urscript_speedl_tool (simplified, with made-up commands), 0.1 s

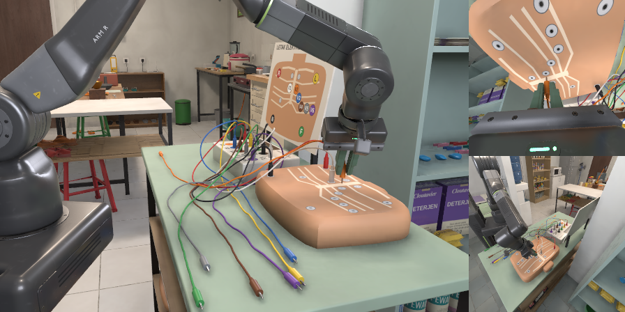R 228 238 779, 3 86 51, -100 0 5, 10. Camera 342, 0 26 96, 100 0 0

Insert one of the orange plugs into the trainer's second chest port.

speedl(in_tool([0.022, -0.010, 0.036, 0.00, 0.00, 0.00]), a=5)
rq_move(255)
